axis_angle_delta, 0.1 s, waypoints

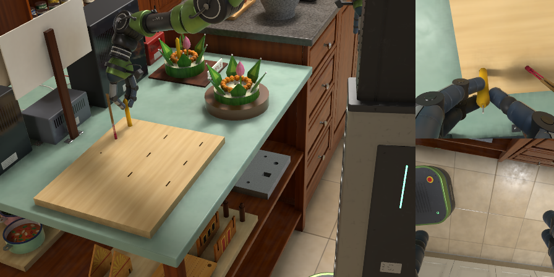R 563 71 188, 0 0 -100, 100 0 0, 126, tips 0 -75 146, 12 74 147, -12 74 147. L 233 770 106, 0 0 -100, -91 42 0, 4, tips 0 12 145, 12 -8 147, -12 -9 146. Base. Camera -1114 174 896, 81 21 -55, 20 -98 -7

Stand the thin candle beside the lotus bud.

right position: 0.0 0.0 0.0; rotation: 0.66 -0.75 -0.06 0.1
left position: 0.0 0.1 0.0; rotation: 0.21 0.97 -0.14 0.4; gripper: 0.0; thumb: 0.0 -0.6 -0.2; index: 0.0 0.1 -0.1; middle: 0.0 0.3 -0.1
base: 0.0 0.0 0.0
